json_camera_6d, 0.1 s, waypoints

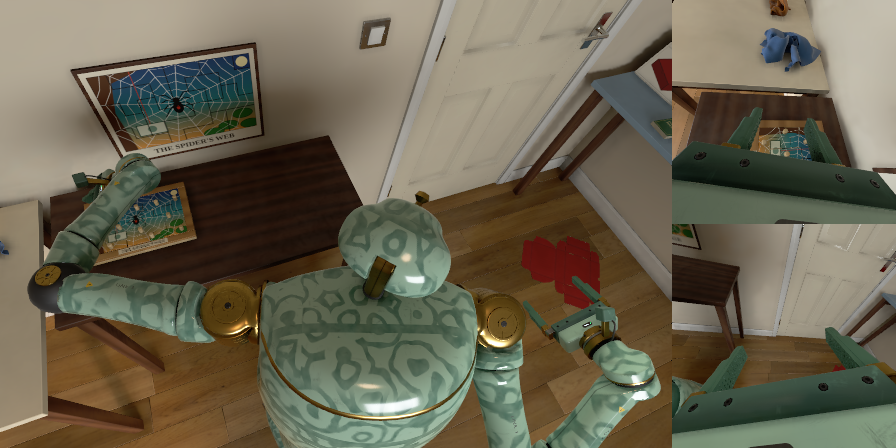R 488 160 877, -22 -55 81, 87 -48 -8, 110. L -615 -32 960, -83 38 41, -16 -86 49, 60. Base. Camera 1035, 9 -51 -85
{"right": {"position": [0.488, 0.160, 0.877], "rotation": [-0.430, -0.688, -0.584, 0.875, -0.478, -0.082], "gripper": 0.110}, "left": {"position": [-0.615, -0.032, 0.960], "rotation": [-0.542, -0.339, -0.769, -0.156, -0.859, 0.488], "gripper": 0.060}, "base": [0.000, 0.000, 0.000]}

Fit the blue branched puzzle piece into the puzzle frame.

{"right": {"position": [0.488, 0.159, 0.877], "rotation": [-0.430, -0.686, -0.586, 0.875, -0.477, -0.084], "gripper": 0.110}, "left": {"position": [-0.607, -0.022, 0.936], "rotation": [-0.551, -0.370, -0.748, -0.107, -0.858, 0.503], "gripper": 0.060}, "base": [0.000, 0.000, 0.000]}
